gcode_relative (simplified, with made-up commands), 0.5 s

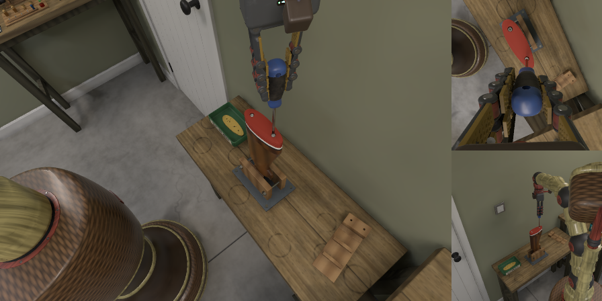R 542 -358 497, 1 -1 -100, 74 -67 1, 30. Base. Camera 267 -521 813, 32 40 -86, 62 -78 -13

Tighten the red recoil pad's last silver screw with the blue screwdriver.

G91 G1 X-0.3 Y-0.1 Z-10.2 A0.0 B0.0 C12.9 S0.0
